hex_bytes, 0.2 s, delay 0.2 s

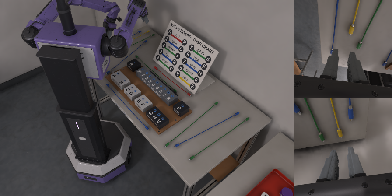R -29 1115 1738, 31 92 23, -62 1 79, 23. L -304 1115 1530, -31 92 -24, 61 0 -79, 23. Base. Camera 2045, -1 76 65, 100 2 0

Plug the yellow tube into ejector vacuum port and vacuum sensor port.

81C80383D800800800C1282080783E8037FE7ECC15800800800
